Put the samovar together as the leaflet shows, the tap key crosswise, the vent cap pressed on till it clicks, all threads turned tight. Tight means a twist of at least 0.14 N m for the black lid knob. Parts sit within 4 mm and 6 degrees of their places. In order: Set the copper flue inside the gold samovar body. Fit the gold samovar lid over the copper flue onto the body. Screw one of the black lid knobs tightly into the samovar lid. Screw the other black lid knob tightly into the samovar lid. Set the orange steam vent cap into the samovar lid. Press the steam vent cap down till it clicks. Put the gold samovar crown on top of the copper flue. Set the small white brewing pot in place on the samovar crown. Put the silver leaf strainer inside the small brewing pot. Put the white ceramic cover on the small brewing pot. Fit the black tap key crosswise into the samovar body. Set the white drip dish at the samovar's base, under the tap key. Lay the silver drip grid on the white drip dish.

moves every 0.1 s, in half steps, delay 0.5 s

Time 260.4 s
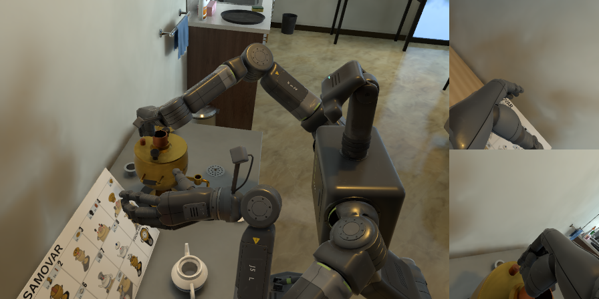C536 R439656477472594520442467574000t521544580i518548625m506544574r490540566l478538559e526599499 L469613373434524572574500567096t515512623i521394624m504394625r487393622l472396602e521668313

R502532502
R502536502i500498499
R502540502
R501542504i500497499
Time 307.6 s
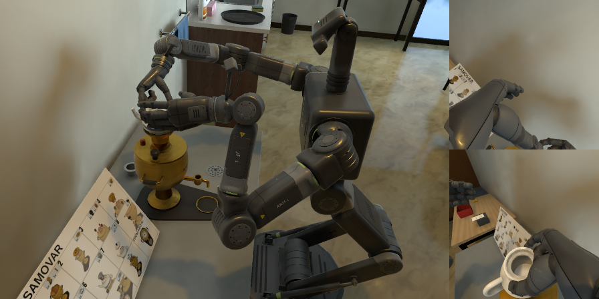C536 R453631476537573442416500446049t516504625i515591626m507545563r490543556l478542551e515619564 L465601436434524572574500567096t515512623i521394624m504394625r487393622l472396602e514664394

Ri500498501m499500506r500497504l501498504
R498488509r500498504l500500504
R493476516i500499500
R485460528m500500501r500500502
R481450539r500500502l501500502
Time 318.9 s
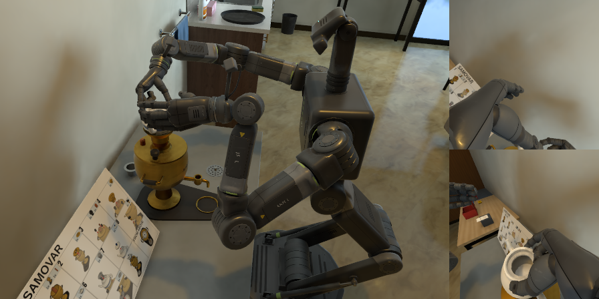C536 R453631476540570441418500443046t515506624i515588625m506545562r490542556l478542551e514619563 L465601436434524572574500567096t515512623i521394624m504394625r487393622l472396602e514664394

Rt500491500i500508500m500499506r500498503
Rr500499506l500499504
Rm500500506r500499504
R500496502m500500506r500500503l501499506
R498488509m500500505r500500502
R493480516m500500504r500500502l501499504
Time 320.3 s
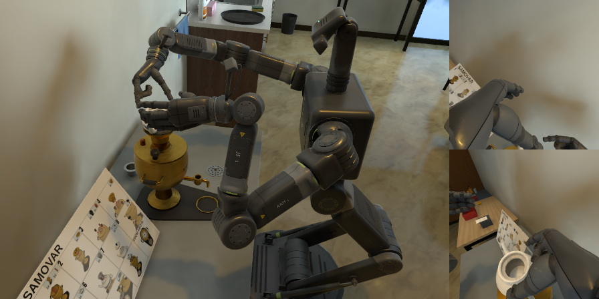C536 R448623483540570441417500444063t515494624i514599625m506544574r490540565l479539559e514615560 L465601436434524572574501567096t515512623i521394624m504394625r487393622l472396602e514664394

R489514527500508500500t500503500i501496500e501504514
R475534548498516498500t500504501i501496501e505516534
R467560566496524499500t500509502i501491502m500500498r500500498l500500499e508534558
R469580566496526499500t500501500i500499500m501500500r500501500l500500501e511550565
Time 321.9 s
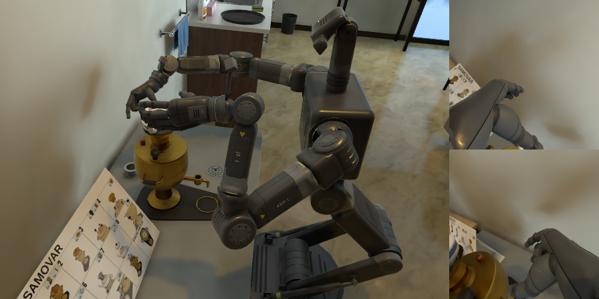C536 R431662512511564424401500485056t515499624i515595625m507544574r490540566l478539559e522636581 L465601436434524572574501567096t515512623i521394624m504394625r487393622l472396602e514664394

R482610534494530501500e509558486
R482608530494528501500e507560476
R481600526496528501500e506560470
R482588520496524501500e503558465
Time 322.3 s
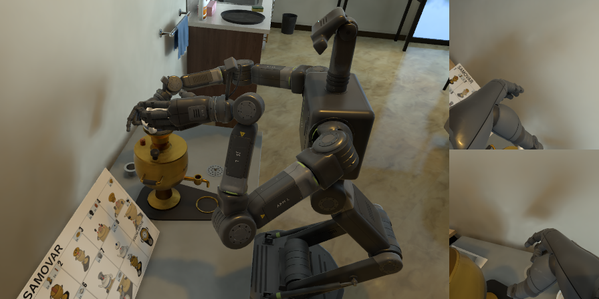C536 R427683519497562421400500504056t515498624i515595625m507544574r490540566l478539559e526646584 L465600436434524572574501567096t515512623i521394624m504394625r487393622l472396602e514664394

R488556513
hold
R500500502500502500500
hold
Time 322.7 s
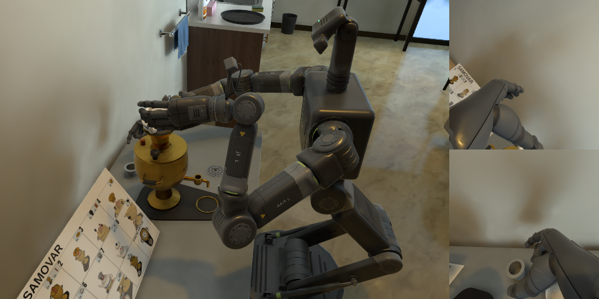C536 R422704525482559421402500522056t515498624i515595625m507544574r490540566l478539559e527657580 L465600436434524572574501567096t515512623i521394624m504394625r487393622l472396602e514664394

hold
hold
hold
hold
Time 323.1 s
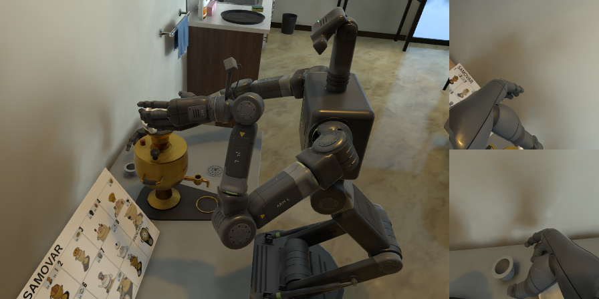C536 R421711526477558422404500528056t515498624i515595625m507544574r490540566l478539559e528662577 L465600436434524572574501567096t515512623i521394624m504394625r487393622l472396602e514664394

R502496500
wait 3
R497514476
R491530455
R488540441
R485534448
R489530457
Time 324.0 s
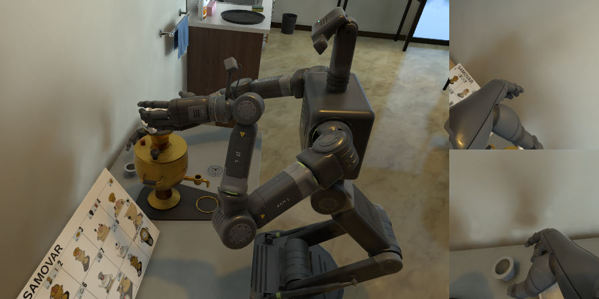C536 R420711526477558422404500528056t515498624i515595625m507544574r490540566l478539559e527662577 L465601436434524572574501567096t515512623i521394624m504394625r487393622l472396602e514664394

R493522465t500503500i500496500
R495518476t500506500i500494500
R496510482i500494500
Rt500505500i500496500
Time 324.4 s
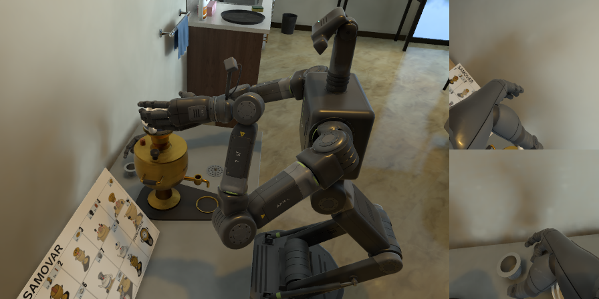C536 R418717517477558422404500528056t515498624i515595625m507544574r490540566l478539559e525666567 L465601436434524572574501568096t515512623i521394624m504394625r487393622l472396602e514664394

Rt500505500i500494500m500500499r500500499
Rt500502500i500499500m499500500r499500500
Rt500505500i500494500r499500500
Rt500505500i500494500r500500501
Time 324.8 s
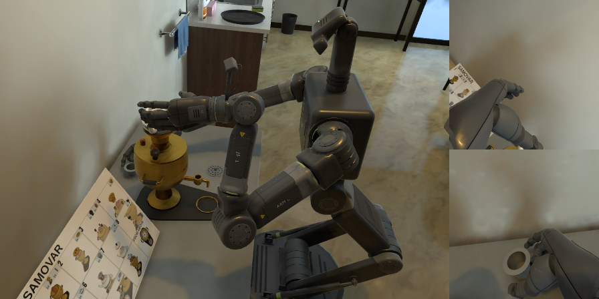C536 R416721512477558422404500528049t515503624i515590625m507544574r490540566l478539559e523669558 L465601436434524572574501567096t515512623i521394624m504394625r487393622l472396602e514664394

Rr501500500
Rt500504500i500495500
Rt500504500i500495500m501500500
hold
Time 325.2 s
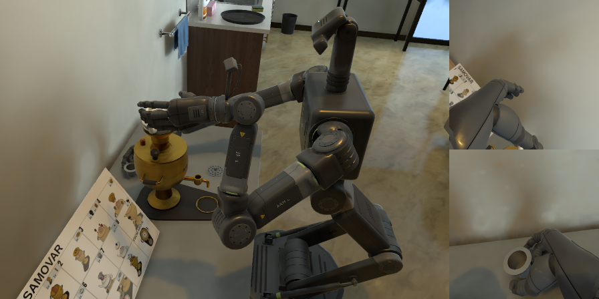C536 R416722512477558422404500528043t515507624i515586625m506544574r489540566l478539559e523669557 L465601436434524572574501567096t515512623i521394624m504394625r487393622l472396602e514664394

Rt500504500i500495500
Rt500504500i500496500
Rt500504500i500496500
Rt500504500i500496500
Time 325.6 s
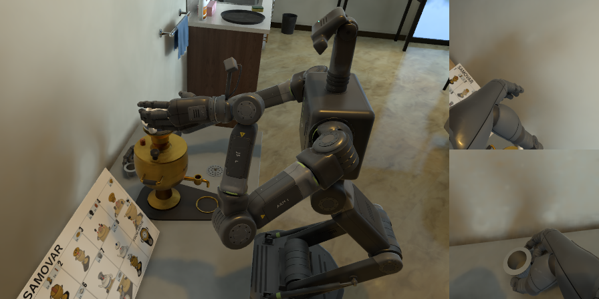C536 R416722511477558422404500528033t515513624i515578625m506544574r490540566l478539559e523669557 L465601436434524572574501567096t515512623i521394624m504394625r487393622l472396602e514664394

Rt500504500i500496500
Rt500502500i500498500
Rt500506499i500495499m500500498r500500498l501500499
Rt500508499i500492499m500500497r500500497l501500497
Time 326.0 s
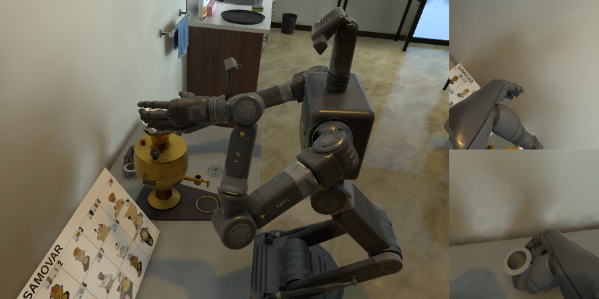C536 R416722512477558422404500528026t515517624i515573625m507544574r490540566l478539559e523669557 L465601436434524572574501567096t515512623i521394624m504394625r487393622l472396602e514664394

Rm500500497
Rt500509499i501491499m500500497r500500497l501500497
R502492500t500510499i501490498m500500497r500500497l501500498
R502484500m500500497l500500498
R502468500m500500497r500500497l500500498
R502452502500500502500
R502438502t501510498m500500497r500500497l500501498
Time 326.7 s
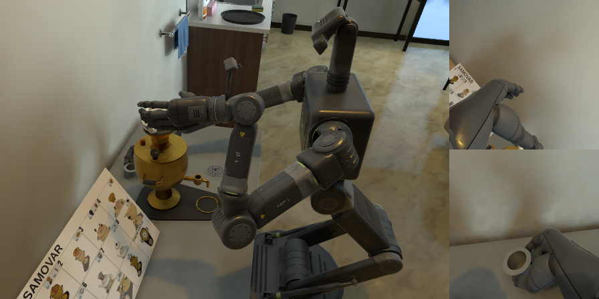C536 R416722512477558422404500528024t515519624i515571626m507544571r490540563l479539557e523669557 L465601436434524572574501567096t515512623i521394624m504394625r487393622l472396602e514664394

R504430501e485434546
R504438501m500500497r499501498l500501498
hold
R504488499
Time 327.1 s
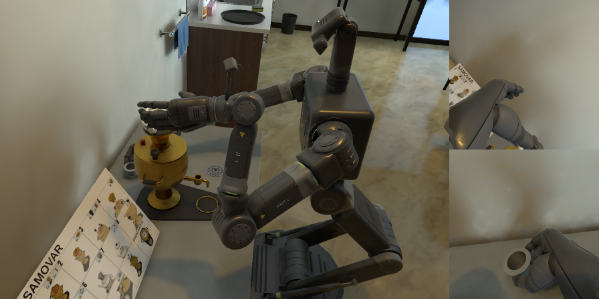C536 R416718511477558422404500528024t515519625i515571625m507544568r491540560l479539554e523666562 L465601436434524572574500567096t515512623i521394624m504394625r487393622l472396602e514664394

Rm500501499r500502499l500501499
hold
R502492500
R507464496500496500500
